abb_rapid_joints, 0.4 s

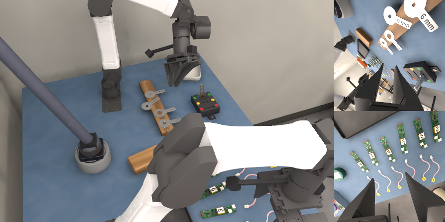R joints 0 25 74 82 89 2, 397 -293 121, -1 2 -100, 3 100 2, 75. L joints 2 -1 114 69 45 -46, 280 192 110, -6 -70 -71, 71 46 -53, 28. Camera 138 -543 740, 11 69 -71, 99 -16 0
T_ROB_R: MoveAbsJ [0.3,25.2,73.8,81.6,88.6,2.1], vmax, fine, tool0;
T_ROB_R: g_MoveTo 75.0;
T_ROB_L: MoveAbsJ [2.5,-0.5,114.4,68.9,45.0,-45.8], vmax, fine, tool0;
T_ROB_L: g_MoveTo 28.0;

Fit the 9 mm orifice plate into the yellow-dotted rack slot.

T_ROB_L: MoveAbsJ [9.7,-6.8,117.2,70.8,58.9,-17.5], vmax, fine, tool0;
T_ROB_L: g_MoveTo 27.5;
